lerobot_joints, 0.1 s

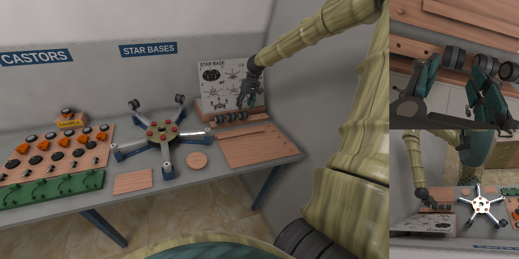R joints 149 39 -8 94 -36 -48 7, 710 -605 136, 5 0 -100, 21 98 1, 56. Torso joints 576. Base. Head -24 42. Camera 127 -36 624, 68 -30 -66, -40 -91 0
{"j1.pos": 149.2, "j2.pos": 38.5, "j3.pos": -7.8, "j4.pos": 94.0, "j5.pos": -36.2, "j6.pos": -48.3, "j7.pos": 7.2, "grip.pos": 50, "t1.pos": 576.5, "forward.pos": 0.0, "left.pos": 0.0, "turn_left.pos": 0.0, "pan.pos": -23.9, "tilt.pos": 41.5}

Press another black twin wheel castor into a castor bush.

{"j1.pos": 148.7, "j2.pos": 38.9, "j3.pos": -7.9, "j4.pos": 94.1, "j5.pos": -36.9, "j6.pos": -47.7, "j7.pos": 5.6, "grip.pos": 50, "t1.pos": 576.6, "forward.pos": 0.0, "left.pos": 0.0, "turn_left.pos": 0.0, "pan.pos": -23.8, "tilt.pos": 41.5}
